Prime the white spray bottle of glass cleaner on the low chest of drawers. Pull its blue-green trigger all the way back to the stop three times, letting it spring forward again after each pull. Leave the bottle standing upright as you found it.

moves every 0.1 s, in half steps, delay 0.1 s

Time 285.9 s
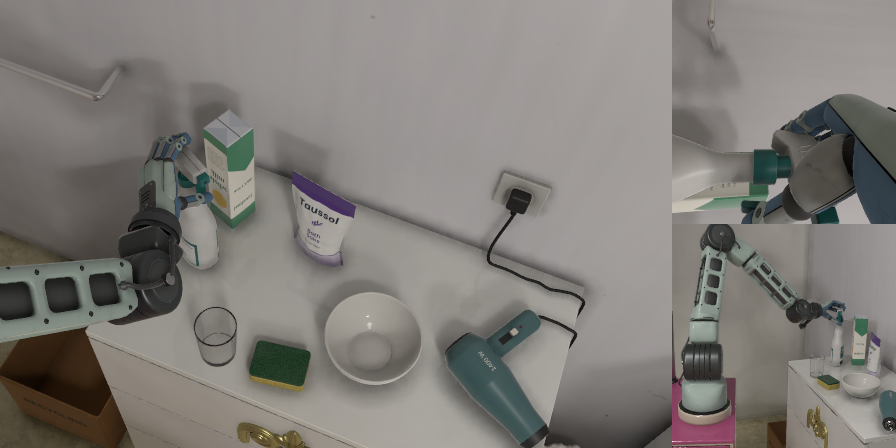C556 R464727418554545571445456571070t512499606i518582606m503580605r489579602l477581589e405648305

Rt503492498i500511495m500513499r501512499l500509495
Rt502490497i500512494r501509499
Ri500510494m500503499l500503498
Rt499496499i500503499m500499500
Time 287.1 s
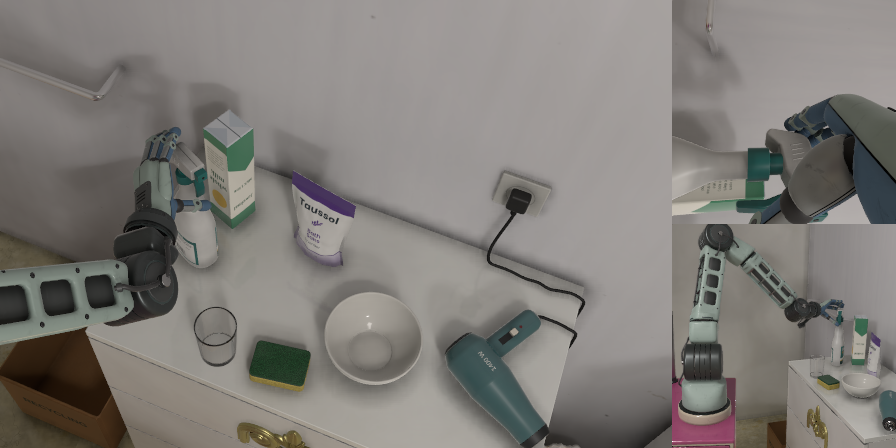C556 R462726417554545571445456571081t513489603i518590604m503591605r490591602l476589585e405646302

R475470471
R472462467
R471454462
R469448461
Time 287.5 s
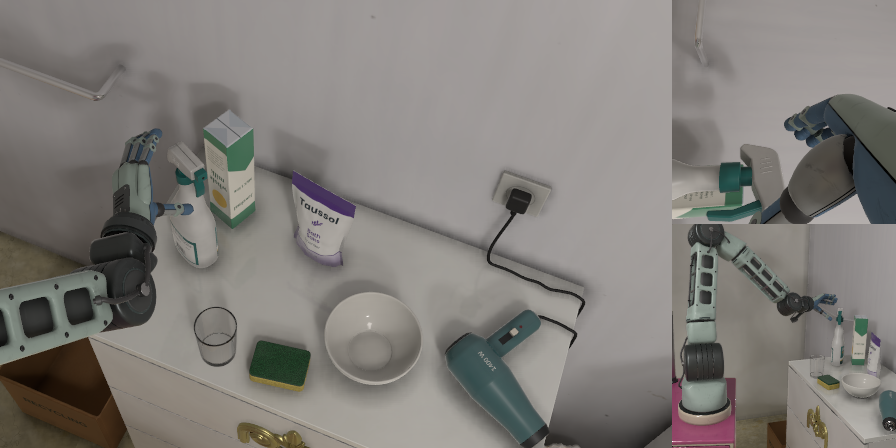C556 R457718410554545571445456571081t513489603i518590604m503591605r490591602l476589585e408640287

R471446462
R476446464e504488420
R480454473e488498439
R484464483e486502458
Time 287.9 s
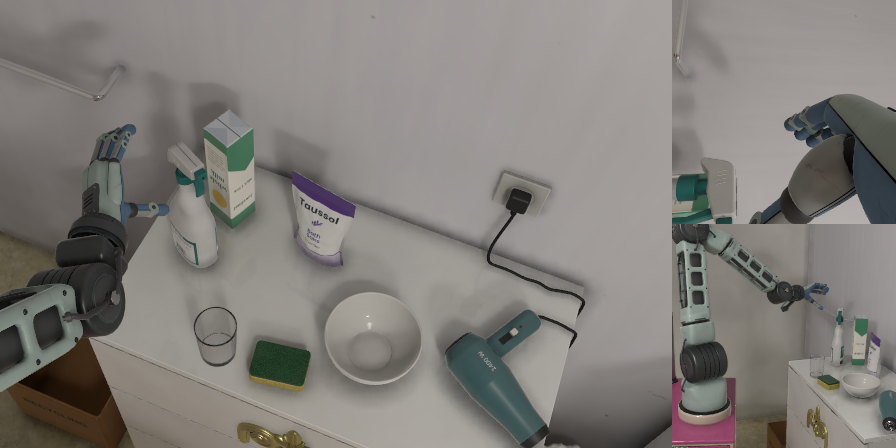C556 R451707403554545571445456571081t513489603i518590604m503591605r490591602l476589585e410637270

R492480489e492502477
Re498500492
hold
hold
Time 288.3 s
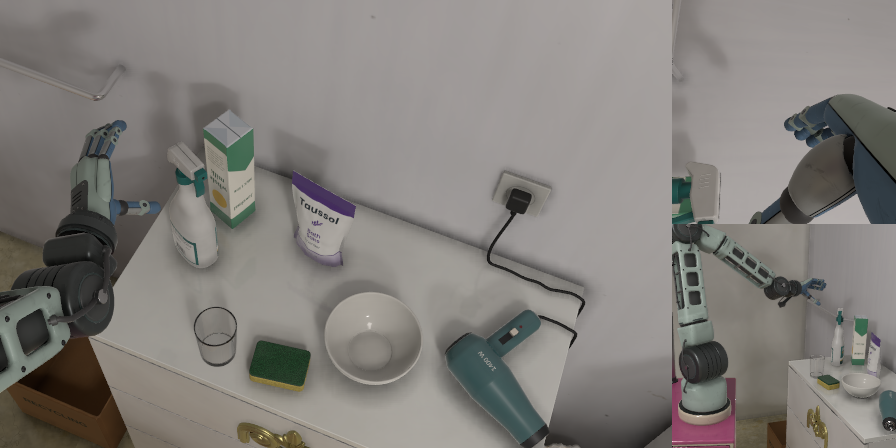C556 R450704401554545571445456571081t513489603i518590604m503591605r490591602l476589585e409637267

hold
hold
R498498499
hold
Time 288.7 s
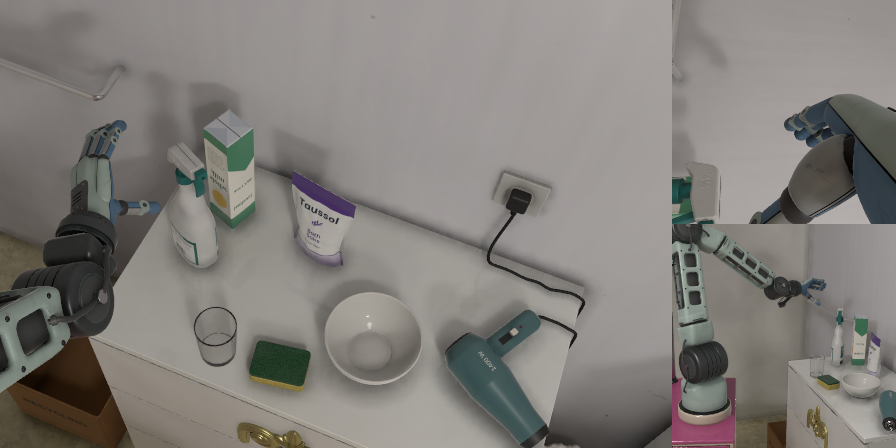C556 R450704401554545571445456570081t513489603i518590604m503591605r490591602l476589585e409637268

hold
hold
hold
hold
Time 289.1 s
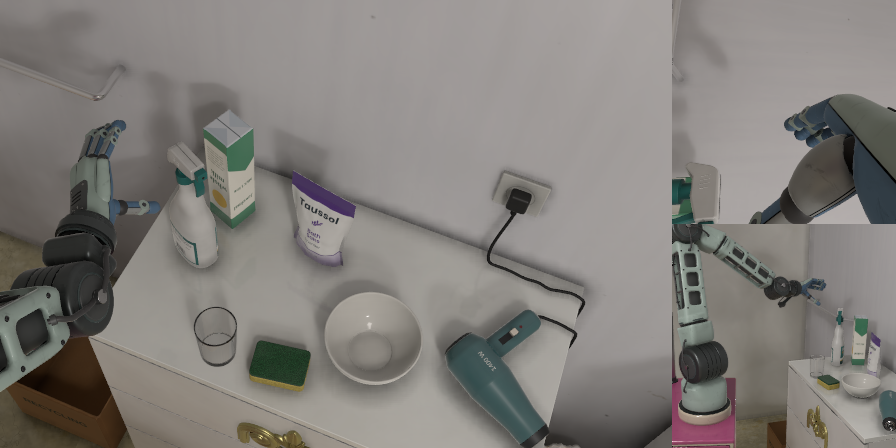C556 R450704401554545571445456570081t513489603i518590604m503591605r490591602l476589585e409637268

done
